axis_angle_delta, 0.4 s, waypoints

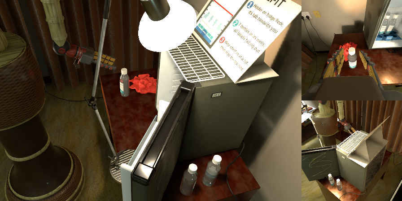R 550 -139 997, 81 -31 -50, -36 -93 0, 56. Base. Camera 29 -1134 1780, 46 56 -69, 80 -60 5

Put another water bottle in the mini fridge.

position: 5.8 -1.9 -2.7; rotation: -0.01 0.00 -1.00 3.0
